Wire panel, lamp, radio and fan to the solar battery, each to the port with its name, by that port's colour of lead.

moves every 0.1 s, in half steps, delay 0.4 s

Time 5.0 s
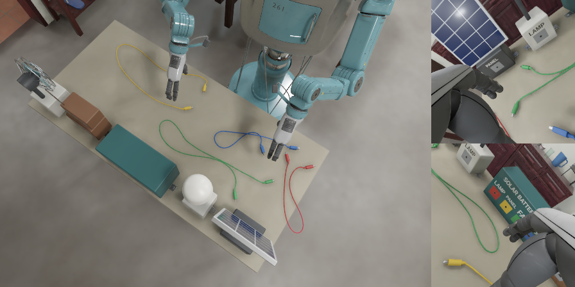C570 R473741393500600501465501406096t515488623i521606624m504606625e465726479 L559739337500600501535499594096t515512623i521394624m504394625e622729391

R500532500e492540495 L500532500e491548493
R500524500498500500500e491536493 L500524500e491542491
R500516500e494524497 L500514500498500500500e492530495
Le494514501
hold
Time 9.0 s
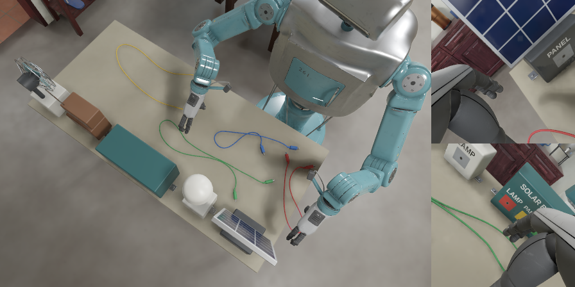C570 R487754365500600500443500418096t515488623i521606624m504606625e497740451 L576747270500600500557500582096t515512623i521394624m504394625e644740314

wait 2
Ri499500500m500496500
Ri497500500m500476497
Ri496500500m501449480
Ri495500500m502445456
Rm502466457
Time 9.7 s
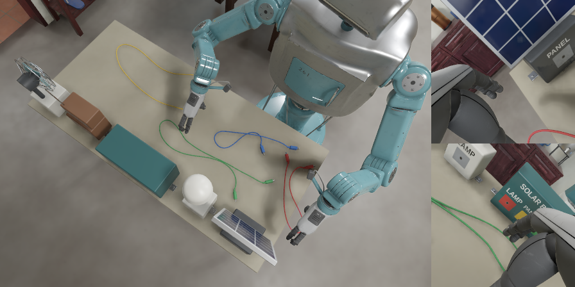C570 R487754366500600500443500418096t515488623i521606624m504606625e497740451 L576746271500600500556500583096t515512623i521394624m504394625e644740314

Rm501488473
hold
Rm500499495
hold
R505500492498504498500t500505502i500489502
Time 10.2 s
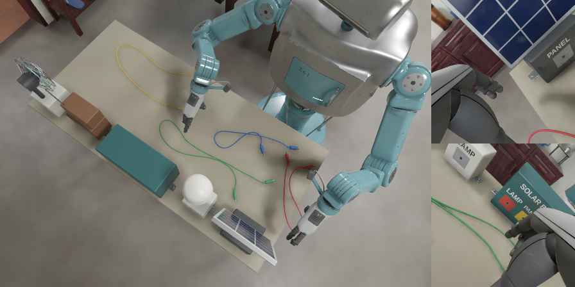C570 R487754366500600500443500418072t515488623i515605624m506545582e497740450 L576746271500600500556500583096t515512623i521394624m504394625e644740314

R515498477496508496500t500511501i500484500
R525496459493516491500t500512501i500485496
R537496440489524487500t500512500i500488489
R546500427486530484500i501488484
R554502415482534484500i501489488
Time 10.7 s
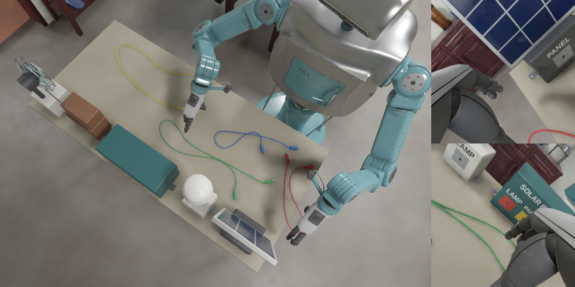C570 R488754365501600499442500419066t515490624i515599625m506544575e497740450 L576746271500600500556500583096t515512623i521394624m504394625e644740314

R558506410480536484500t500500497i501490493
R561510408478536483500t500504493i501491498
R562516410477536485500t501511485i501494499
R562520410475538487500t501511484i501495500e567520439
R560524412475536489500t500510488e546506447
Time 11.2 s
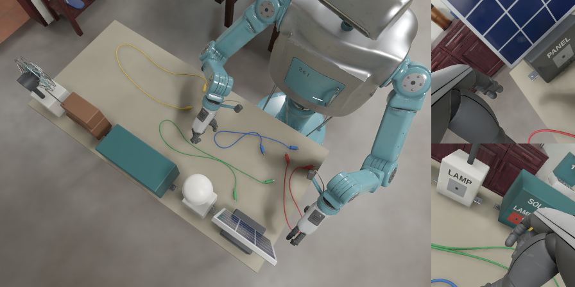C570 R501754343513598483421500439040t515504624i516575608m506544575e507749426 L576746271500600500556500583096t515512623i521394624m504394625e644740314

R560528414475536491500t500509495e526492451
R557532420477534491500t501508498e520486452
R550532427479530494500t501503500e533492455
R541526442482524496500t501502500e542500465
R529518459486516498500t500503500
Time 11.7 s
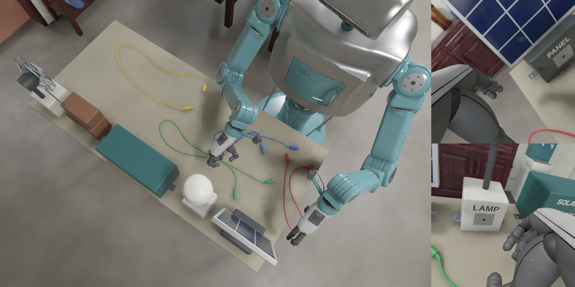C570 R516759321515591460406500465022t516518607i518567608m506544575e520753412 L576747271500600500556500583096t515512623i521394624m504394625e644740314

R517512478490510499500t500501499i500498499m500500499
R507506491t500504498i500495498m500500497
Rt500501500i499500500m500500499
Ri500502501m500500501
Rt500500501
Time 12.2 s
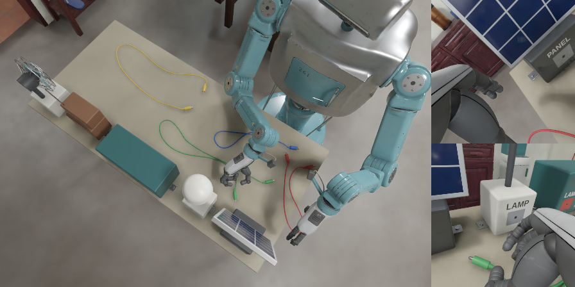C570 R527765304507582444401500487015t517525607i518567608m506544575e529751401 L576747270500600500556500583096t515512623i521394624m504394625e644740314

hold
hold
R498500502
hold
hold
hold
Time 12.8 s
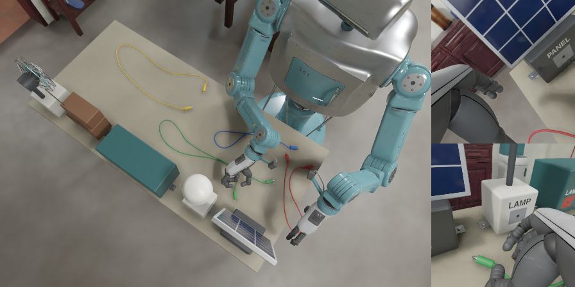C570 R527766303507582443401500488013t517527606i518567608m506544574e530751401 L576746271500600500556500583096t515512623i521394624m504394625e644740314

R499510492
R498518482
R497524475
R497526475500502500500
R496526481
R499522488
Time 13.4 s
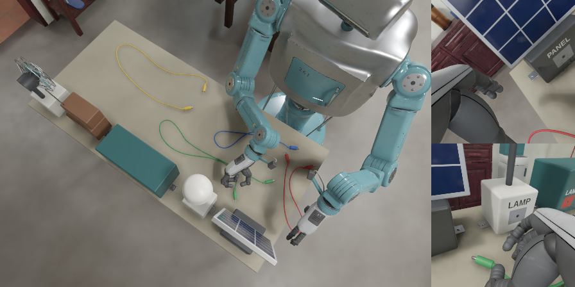C570 R527767303507582443401500488013t517527606i518567608m506544574e530751401 L576746271500600500556500583096t515512623i521394624m504394625e644740314

R499512494
hold
hold
hold
R500502500
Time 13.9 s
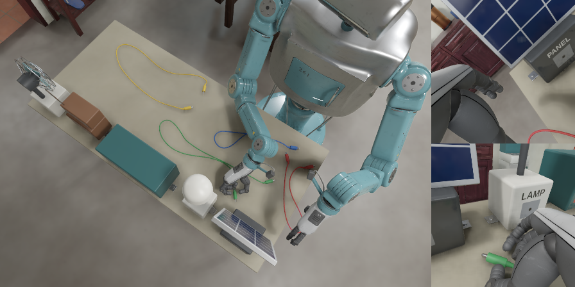C570 R526773298506582443401500489013t517527606i518567608m506544574e533750398 L576747271500600500556500583096t515512623i521394624m504394625e644740314

R500504500
R500506500
R500506500
R500506500
R500506500
R500506500
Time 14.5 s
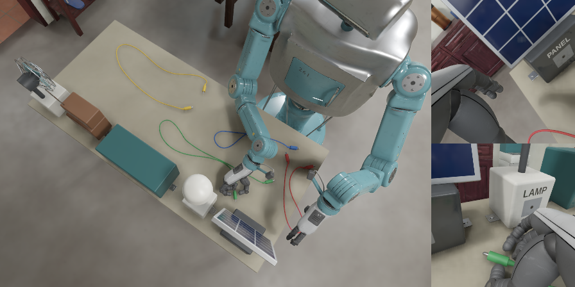C570 R526774297506582443401500489013t517527606i518567608m506544574e533750398 L576747271500600500556500583096t515512623i521394624m504394625e644740314

R500506500
R500508500
R500510500
R500500500
Ri499500500
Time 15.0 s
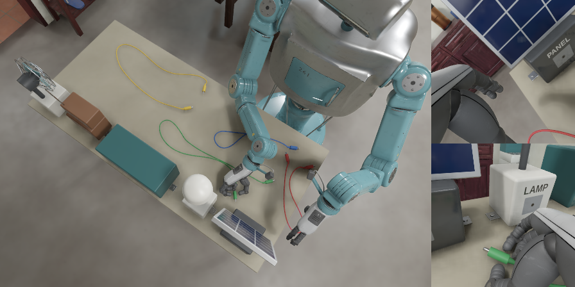C570 R526775297506582443401500489013t517527606i518567608m506544574e533751398 L576746271500600500556500583096t515512623i521394624m504394625e644740314

Rt499499501
hold
hold
hold
R500502500t500501500i500498500
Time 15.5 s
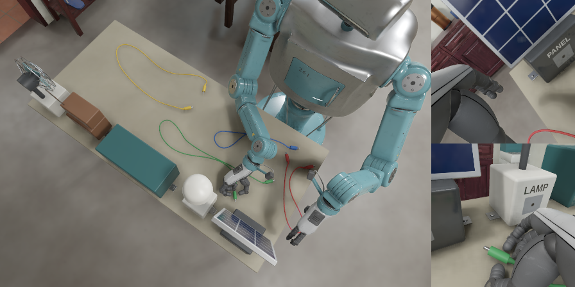C570 R526775297506582443401500489013t517527606i517567608m506544574e533751398 L576747270500600500556500583096t515512623i521394624m504394625e644740314

Rt500505500i500495500
hold
Ri501495500
Ri501495500
Rt500502500i501495500
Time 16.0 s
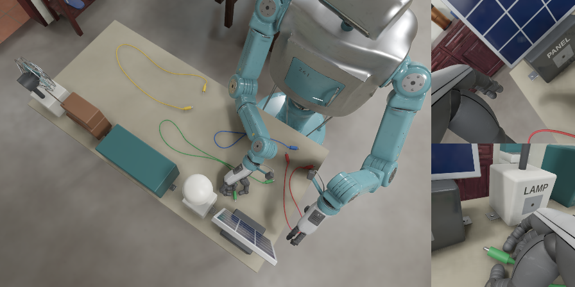C570 R526775297506582443401500489011t518528607i517565608m506544574e533751398 L576746271500600500556500583096t515512623i521394624m504394625e644740314

Rt500502500i501495500
R500500500t500503500i500495500
R502490502t500499499i500499499
R505476507t500504497i500496497m500500498
R510464515t501509495i502492494m500500497
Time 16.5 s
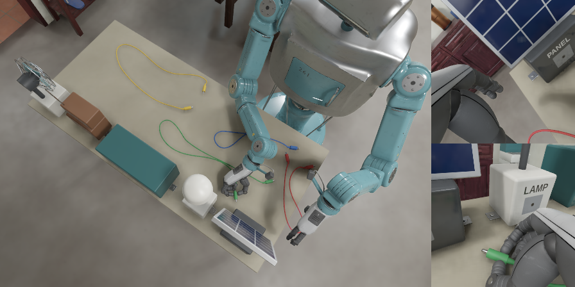C570 R526775297506582443401500489003t518533607i519558608m506544574e533751398 L576746271500600500556500583096t515512623i521394624m504394625e644740314

R514460522t500507497i501494497m500500497
R514464520t500505498i501495498m500500497
R510474515m500500497
R505486507m500500497
Rm500500497
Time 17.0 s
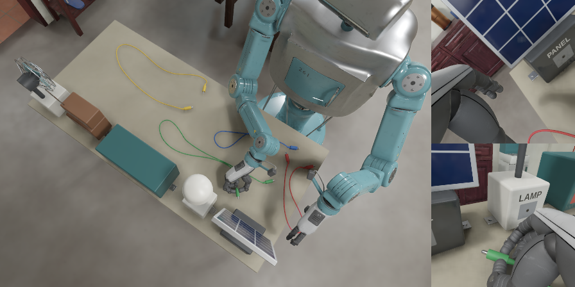C570 R528769300506582443401500489001t518534605i519557607m506544572e533751399 L576746271500600500556500583096t515512623i521394624m504394625e644740314

R500498500
Ri501494497m500500497
R498500504
R490496517502504500500t501504498m500500497
R478490536502508500500e484506518
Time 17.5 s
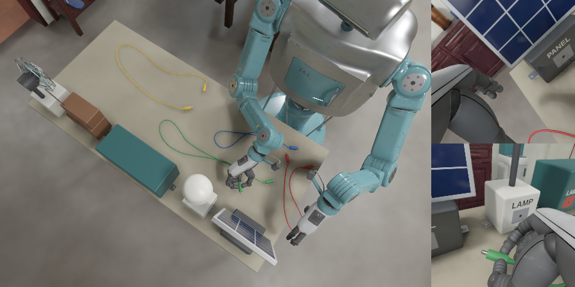C570 R529765302506582443401500489001t518534606i519557608m506544568e533751399 L576747271500600500556500583096t515512623i521394624m504394625e644740314

R463484558500514498500e476512534
R449482579500520498500m500501499e475516543
R439476592502524500500t500505498e474516551
R434476599502526500500t500506497i501493496e472512553
R427478598502528500500t500508496i501491495e470508553
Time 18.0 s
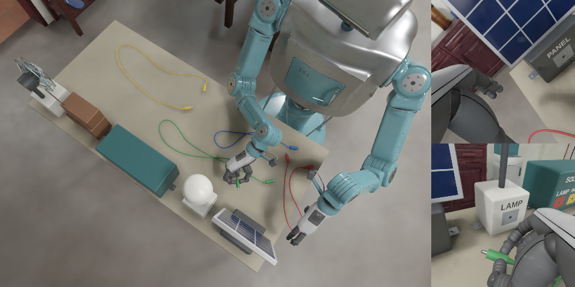C570 R526763308504582443400500493001t518534606i519557608m506544564e532752401 L576747270500600500556500583096t515512623i521394624m504394625e644740314

R419482594502528500500t501509496i502490495e468504551
R410488582502528498500t501510495i502489494e466500549
R401494573502528498500t501511494i502488493e467496545
R393502560504528500500t501510495i502490494e467492539
R386508550504528500500t501506497i501493496m500500499e466488532
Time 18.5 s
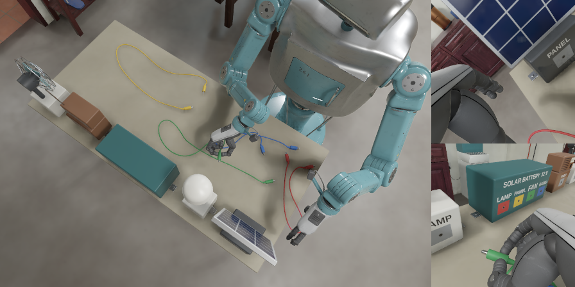C570 R508757333492582444401501516001t518534606i519556608m506545563e524756415 L576746271500600500556500583096t515512623i521394624m504394625e644740314

R383514537502526500500t501504498i497494497e467486522
R380518529502526502500t501505497i498494496e470484515
R381522523502524502500t501507497i500493496e472482503
R386522515502522500500t501508496i502492495e473480493
R400524497500520500500t501509495i502491494
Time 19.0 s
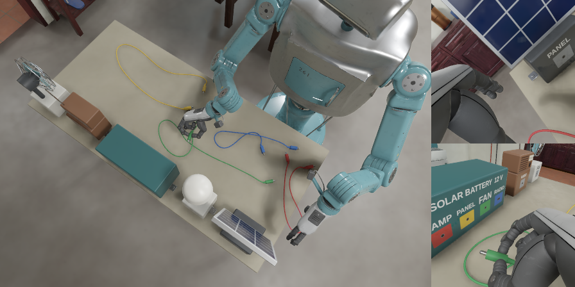C570 R480758350479584450408501540001t517534606i521556608m506545563e515754427 L576746271500600500556500583096t515512623i521394624m504394625e644740314

R418524477500516502500t501510495i502490494
R447524468500512502500t502512494i502488493
R469518468
R488508479500502500500t502513494i503487493
R497502490t501511494i501488493
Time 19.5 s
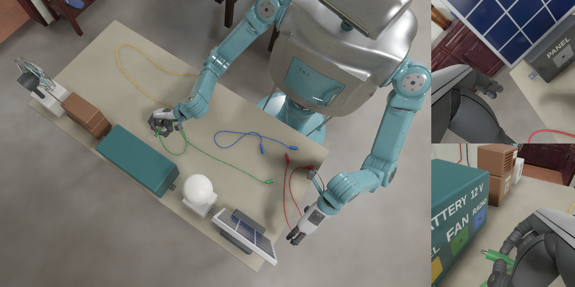C570 R450764353470584456418501557001t518534606i519556608m506545562e508750426 L576746271500600500556500583096t515512623i521394624m504394625e644740314

Rt501507497i502492496
R500500500500500502500t500506497i500494496
Rt501506497i497493496
hold
Ri501494496
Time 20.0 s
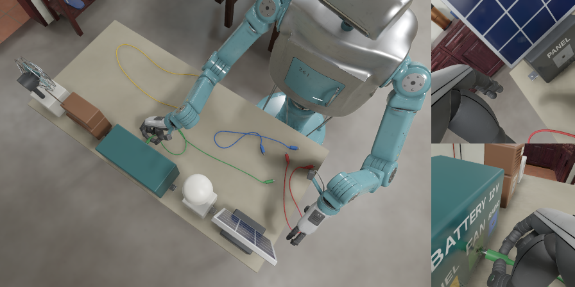C570 R444767348468585457421501561001t518534607i522556609m506545562e507747418 L576746271500600500556500583096t515512623i521394624m504394625e644740314

hold
R502500498
hold
hold
hold
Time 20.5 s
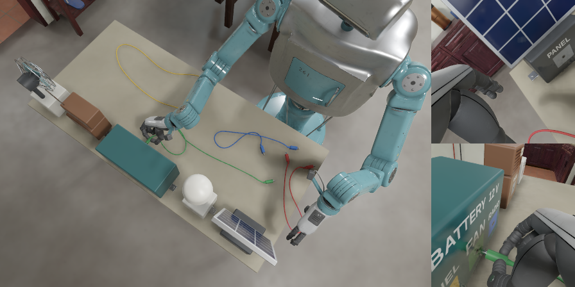C570 R444767348467584457421500561001t518534607i519556608m506545562e507747418 L576747271500600500556500583096t515512623i521394624m504394625e644740314

R498502498500498500500
R496502496500496500500
R494502495500496500500
R496500496
R496500496
R497500494
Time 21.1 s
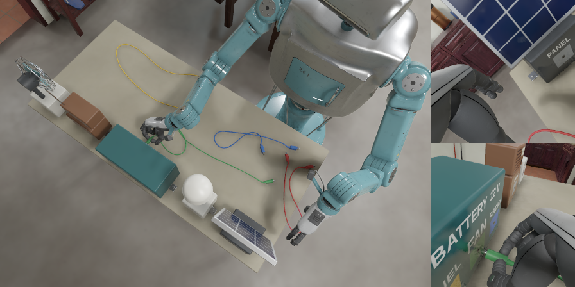C570 R444767348468584457420500560001t518534606i519556608m506545562e507747418 L576746271500600500556500583096t515512623i521394624m504394625e644740314

R495498493
R495498493500502500500t501507497i501492496
R495498491500504500500t502509496i502491495
R495496489t502510495i502490494
R493498489500502500500t503511495i502489494
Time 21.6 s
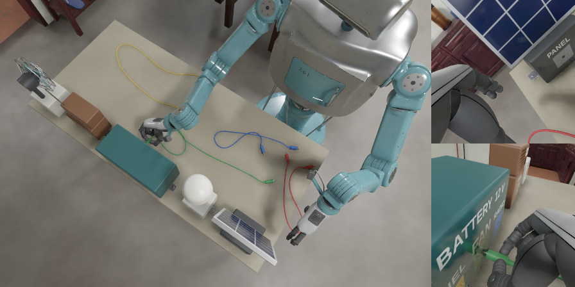C570 R443767347468584457419500559001t518534606i519556608m506545562e507746418 L576746271500600500556500583096t515512623i521394624m504394625e644740314

R491498487500504500500t503512494i502487492
R491498487t504513494
R500502500500500500500
R502502502
hold
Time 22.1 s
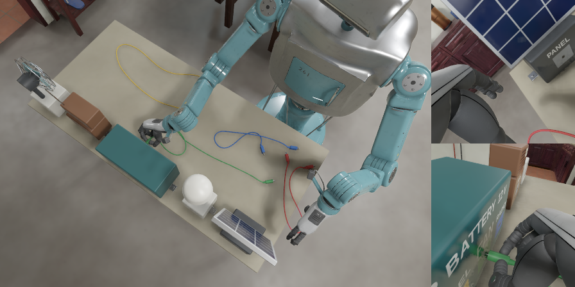C570 R442767346467585458421500562001t516534606i519556608m506545562e507745415 L576746271500600500557500583096t515512623i521394624m504394625e644740314

hold
hold
hold
R498498498t503515492i503486491
R496496498498500500500t503512494i503489493
R494492495498500502500t503513493i503488492
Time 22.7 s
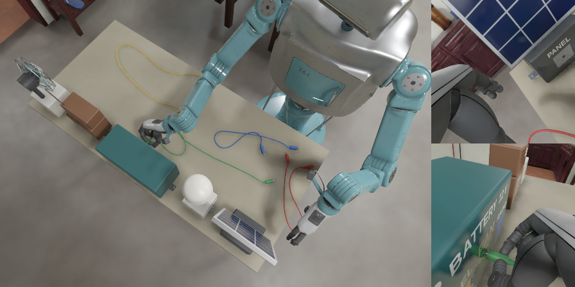C570 R442767345467585458421500562001t518534606i519556608m506545562e507745415 L576746270500600500556500583096t515512623i521394624m504394625e644740314

R493494493t503515492i503486491
R493496491t503516491i503485490
R491498491498504500500
R491498489
R489498487500504500500t505516491
R489498487500504502500
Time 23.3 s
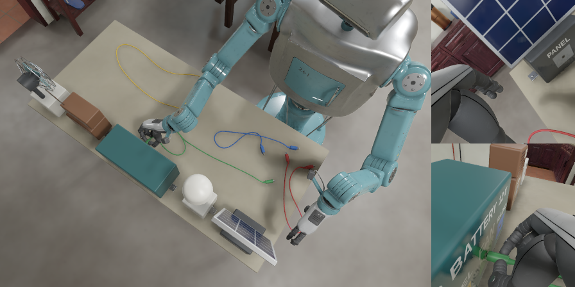C570 R442766345467584458421500562001t517534606i518556608m506545562e507745415 L576746271500600500556500583096t515512623i521394624m504394625e644740314

R488498485500504502500t504516491
R487496487500504500500
R487496487
hold
R489498491498500502500
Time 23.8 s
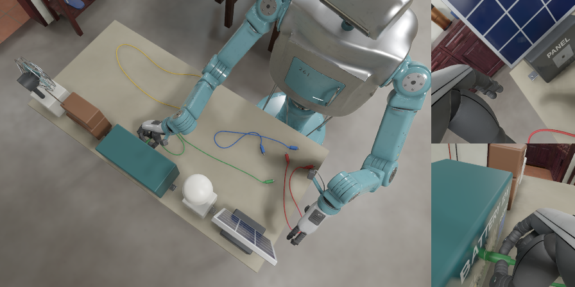C570 R442766344466584459423500564001t516534606i519556608m506545562e507744412 L576746271500600500556500583096t515512623i521394624m504394625e644740314

hold
hold
R492498495
R496498500
R498498504
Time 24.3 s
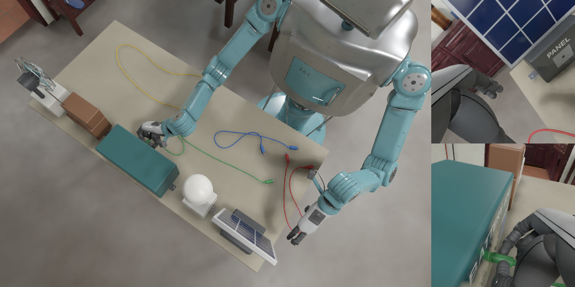C570 R441766344465584459425500566001t513535606i519556609m506545562e507744411 L576746271500600500556500583096t515512623i521394624m504394625e644740314

R500498504
R500498504
hold
hold
R500498504
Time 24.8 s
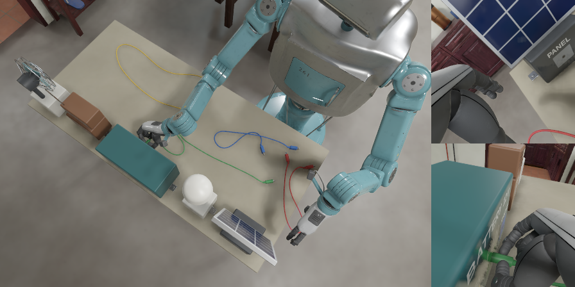C570 R441766344464584459424500565001t514535606i520556609m506545562e507744412 L576747270500600500556500583096t515512623i521394624m504394625e644740314

R501498506
hold
R501496506
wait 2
R500498504t502513493i501488492
Rt501504498i500496498
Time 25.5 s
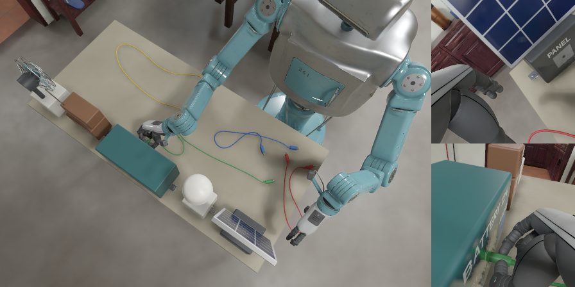C570 R442766344465584459424500565001t516534606i520556609m506545562e508744412 L576747270500600500556500583096t515512623i521394624m504394625e644740314

Rt500499500i499500500
R500498504t500498500i498501500
Rt500498500i499502499
Rt500497500i500503499
Rt500495500i499507500m500500502
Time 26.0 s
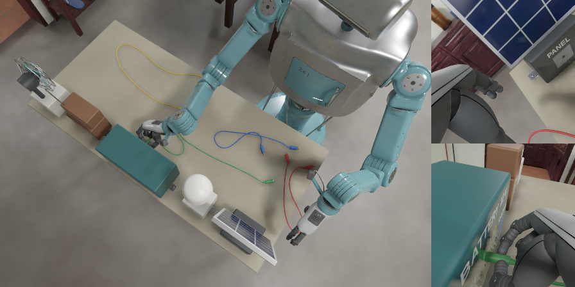C570 R442766344464584459424500565001t516534607i520556609m506545562e508744412 L576747271500600500556500583096t515512623i521394624m504394625e644740314

Rt501495500i499506500m500499506
R502498500t502499500m500499509
R507486507t502502499i499501499m500499507
R514472516t501500499i499503499m500500506
R532460518500490500500t500498500
